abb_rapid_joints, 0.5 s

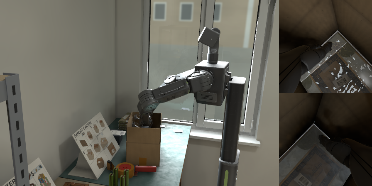R joints 70 0 -120 63 -95 54 -40, 466 62 895, -21 59 -78, 25 -74 -63, 31, tips 58 73 73, 27 112 90, 5 121 94, -18 113 90, -39 96 78. L joints 73 39 -124 96 -114 47 0, 430 166 893, 20 -59 -78, 26 -74 62, 30, tips 57 -73 72, 28 -112 89, 4 -120 94, -18 -113 90, -39 -95 78. Torso joints 925. Base. Camera -203 1682 1714, 39 -88 -26, -91 -41 2
T_ROB_R: MoveAbsJ [69.8,0.3,-119.8,62.7,-95.1,53.6,-40.1], vmax, fine, tool0;
T_ROB_R: g_MoveTo 30.8;
T_ROB_R: Set_thumb [57.7,73.2,72.6];
T_ROB_R: Set_index [27.1,112.2,89.5];
T_ROB_R: Set_middle [4.8,121.0,93.9];
T_ROB_R: Set_ring [-18.3,113.2,90.4];
T_ROB_R: Set_little [-39.0,95.7,78.3];
T_ROB_L: MoveAbsJ [72.9,38.5,-124.3,96.0,-113.8,47.1,0.0], vmax, fine, tool0;
T_ROB_L: g_MoveTo 30.2;
T_ROB_L: Set_thumb [57.4,-73.3,72.3];
T_ROB_L: Set_index [27.7,-111.7,89.3];
T_ROB_L: Set_middle [4.4,-120.4,94.2];
T_ROB_L: Set_ring [-17.6,-112.8,90.2];
T_ROB_L: Set_little [-38.9,-95.3,78.1];
Set_torso [925.1];
Set_base [0.0,0.0,0.0];

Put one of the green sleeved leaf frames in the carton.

T_ROB_R: MoveAbsJ [63.3,-0.2,-116.3,55.3,-97.8,52.2,-45.5], vmax, fine, tool0;
T_ROB_R: g_MoveTo 13.8;
T_ROB_R: Set_index [25.9,93.1,100.9];
T_ROB_R: Set_middle [5.2,120.1,94.0];
T_ROB_R: Set_ring [-17.6,102.6,97.9];
T_ROB_R: Set_little [-39.0,95.5,78.6];
T_ROB_L: MoveAbsJ [68.5,37.4,-124.1,90.7,-115.2,42.4,-1.5], vmax, fine, tool0;
T_ROB_L: g_MoveTo 13.7;
T_ROB_L: Set_thumb [57.0,-73.6,72.5];
T_ROB_L: Set_index [26.4,-94.5,99.9];
T_ROB_L: Set_middle [5.1,-119.5,94.9];
T_ROB_L: Set_ring [-16.9,-102.7,97.2];
T_ROB_L: Set_little [-38.7,-95.1,78.6];
Set_base [-0.1,0.0,0.0];
